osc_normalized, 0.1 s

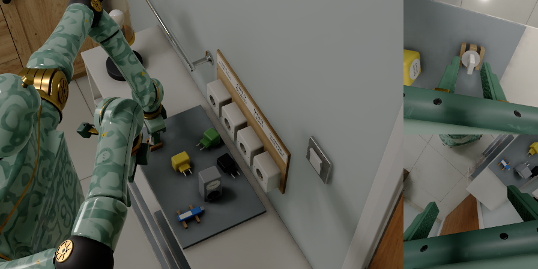R 281 47 1315, 0 0 -100, 0 100 0, 110. L 215 481 845, 0 0 -100, -56 83 0, 34. Base. Camera 548 -656 2507, -9 57 -82, 99 13 -2

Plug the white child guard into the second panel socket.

[0.000, 0.000, 0.000, 0.000, 0.000, 0.000, -1.00, 0.001, 0.000, 0.003, 0.000, 0.000, 0.000, 1.00, 0.000, 0.000, 0.000]
